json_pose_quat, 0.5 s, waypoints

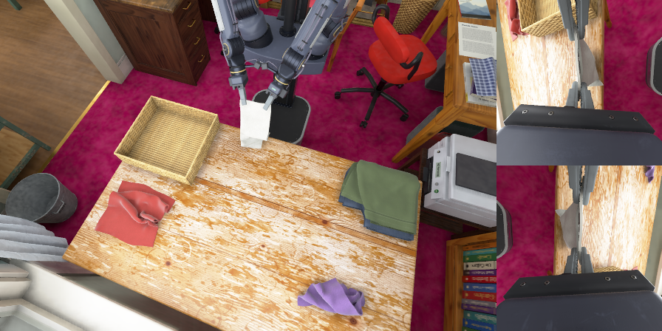R 489 -58 976, 45 31 -84, 85 13 50, 6. L 487 44 977, 45 -31 -84, -85 13 -51, 5. Base. Camera 1133 221 1837, -38 -17 -91, -33 94 -4
{"right": {"position": [0.489, -0.058, 0.976], "rotation": [0.080, 0.599, 0.749, 0.272], "gripper": 0.006}, "left": {"position": [0.487, 0.044, 0.977], "rotation": [0.081, -0.601, 0.746, -0.274], "gripper": 0.005}, "base": [0.000, 0.000, 0.000]}

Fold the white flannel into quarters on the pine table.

{"right": {"position": [0.488, -0.058, 1.038], "rotation": [0.016, 0.621, 0.752, 0.220], "gripper": 0.007}, "left": {"position": [0.485, 0.045, 1.039], "rotation": [0.017, -0.622, 0.751, -0.223], "gripper": 0.000}}
